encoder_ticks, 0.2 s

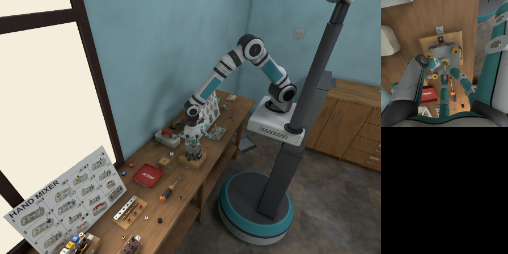R joints -45 39 104 1 40 -73, 425 367 139, -4 -3 -100, -46 89 -1, 27, tips 0 -21 147, 113 -37 129, 12 17 146, -13 18 147, -111 -36 131. Torso joints 742. Base. Camera -26 1172 958, 40 -69 -60, -86 -51 2
1537,2489,3229,2055,2508,1215,27,0,-21,147,113,-37,129,12,17,146,-13,18,147,-111,-36,131,742,0,0,2048

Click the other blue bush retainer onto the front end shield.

1537,2478,3229,2055,2518,1215,27,0,-22,146,113,-36,129,13,17,147,-13,18,147,-114,-37,128,742,0,0,2048
